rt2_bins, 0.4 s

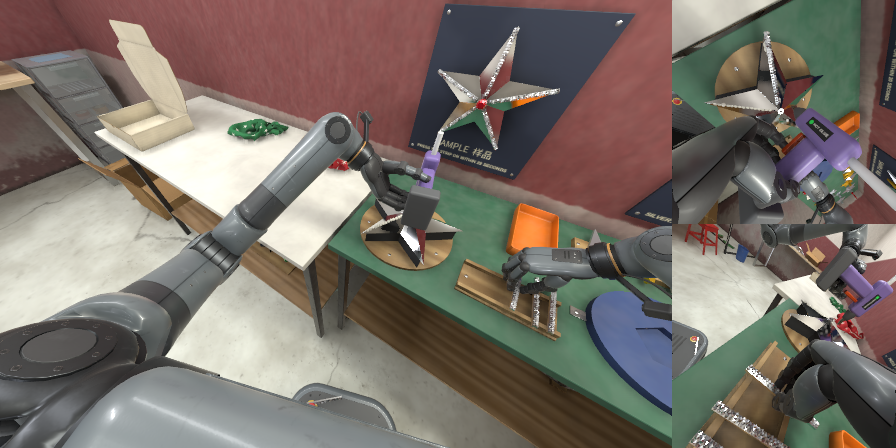R 450 -335 867, -1 1 -100, 32 95 0, 6, tips 17 35 124, 24 58 125, 6 58 124, -13 56 121. L 554 -74 1024, -16 -99 3, -7 4 100, 38, tips 17 -23 124, 27 -87 125, 6 -67 125, -14 -68 121. Base. Camera 128 17 1344, 65 15 -75, 23 -97 0

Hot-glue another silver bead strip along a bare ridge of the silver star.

0 128 128 157 128 128 128 255 128 130 127 128 126 127 128 126 127 128 126 127 129 128 127 128 128 128 195 128 128 128 127 128 128 128 128 128 128 129 128 128 128 128
